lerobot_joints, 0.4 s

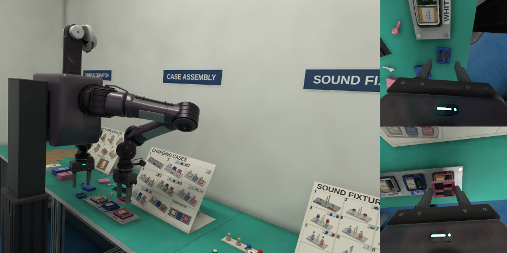R joints 85 50 -126 141 -65 -33 -5, 211 -181 90, 0 0 -100, 0 -100 0, 56. L joints 79 34 -127 138 -65 -38 92, 182 139 66, 0 0 -100, -99 11 0, 56. Torso joints 784. Base. Camera -441 -1076 550, 76 64 -12, 65 -75 8
{"right_j1.pos": 84.8, "right_j2.pos": 50.4, "right_j3.pos": -126.1, "right_j4.pos": 141.4, "right_j5.pos": -64.9, "right_j6.pos": -32.8, "right_j7.pos": -5.5, "right_grip.pos": 51, "left_j1.pos": 78.7, "left_j2.pos": 34.0, "left_j3.pos": -127.2, "left_j4.pos": 137.8, "left_j5.pos": -64.7, "left_j6.pos": -37.8, "left_j7.pos": 91.8, "left_grip.pos": 51, "t1.pos": 784.4, "forward.pos": 0.0, "left.pos": 0.0, "turn_left.pos": 0.0}

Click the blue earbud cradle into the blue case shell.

{"right_j1.pos": 82.3, "right_j2.pos": 50.7, "right_j3.pos": -125.0, "right_j4.pos": 139.9, "right_j5.pos": -64.6, "right_j6.pos": -33.9, "right_j7.pos": -7.2, "right_grip.pos": 44, "left_j1.pos": 76.4, "left_j2.pos": 35.0, "left_j3.pos": -126.4, "left_j4.pos": 136.5, "left_j5.pos": -64.5, "left_j6.pos": -39.0, "left_j7.pos": 89.7, "left_grip.pos": 51, "t1.pos": 785.1, "forward.pos": 0.0, "left.pos": 0.0, "turn_left.pos": 0.0}
